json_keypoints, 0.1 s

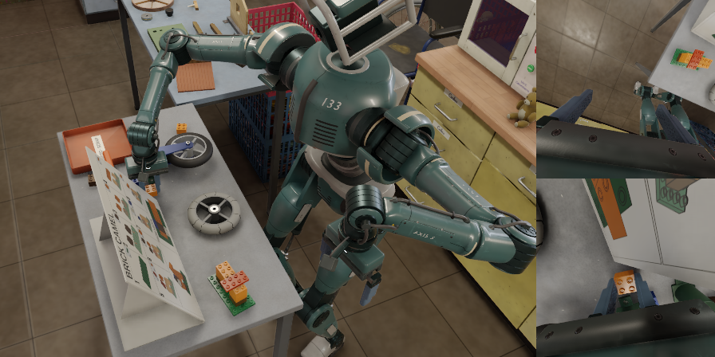R 453 -281 21, 0 0 -100, 96 -28 0, 30. L 322 372 278, 0 0 -100, 0 -100 0, 110. Base. Camera 811 729 1129, -43 -55 -71, -82 57 5
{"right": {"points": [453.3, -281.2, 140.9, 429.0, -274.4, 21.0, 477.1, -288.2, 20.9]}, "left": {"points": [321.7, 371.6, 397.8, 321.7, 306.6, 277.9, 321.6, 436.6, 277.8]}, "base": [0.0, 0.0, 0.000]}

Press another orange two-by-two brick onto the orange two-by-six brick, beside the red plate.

{"right": {"points": [448.4, -269.4, 166.0, 429.0, -263.5, 46.0, 467.3, -275.5, 46.0]}, "left": {"points": [321.4, 371.7, 398.0, 321.5, 306.6, 278.0, 321.3, 436.6, 278.0]}}
